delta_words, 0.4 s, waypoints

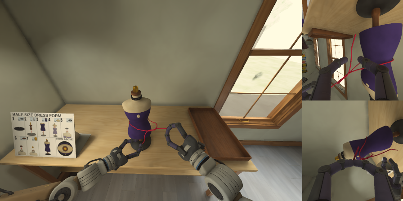R 73 361 294, -51 10 85, -31 91 -29, 0, tips 0 -5 132, 0 7 133. L -73 505 310, 66 24 71, -73 0 68, 24, tips 0 21 146, 0 -20 146. Base. Camera 704, 0 58 81, 100 0 0

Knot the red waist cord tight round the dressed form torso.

R right 0t500520482i500468471 L right 12 down 4 away 11 close 10t500495500i500505500 B500500500
